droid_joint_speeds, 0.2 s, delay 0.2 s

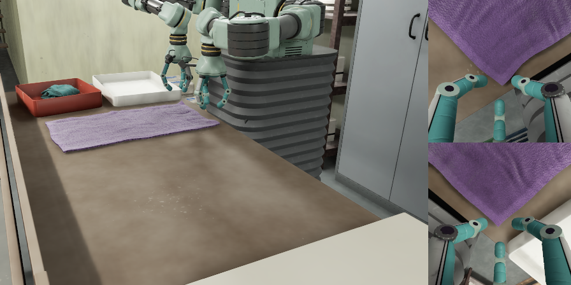R joints 100 31 -106 140 -120 91 -25, 314 -115 74, 0 0 -100, 27 -96 0, 44, tips 0 -30 147, 26 15 146, -26 15 147. L joints 87 32 -91 140 -129 110 -27, 312 112 75, 0 0 -100, -16 -99 0, 43, tips 0 30 147, 26 -15 146, -26 -15 146. Torso joints 325. Base. Camera 920 1204 440, -46 -81 -37, -87 49 2

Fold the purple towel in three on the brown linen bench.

[-0.20, -0.02, -0.17, -0.07, -0.29, -0.07, 0.06, 0.69, 0.000, 0.000, 0.000, 0.000, 0.000, 0.000, 0.000, 0.000, 0.000, -0.17, 0.00, -0.19, -0.05, -0.26, -0.09, 0.05, 0.69, 0.000, 0.000, 0.000, 0.000, 0.000, 0.000, 0.000, 0.000, 0.000, 0.000, 0.000, 0.000, 0.00]
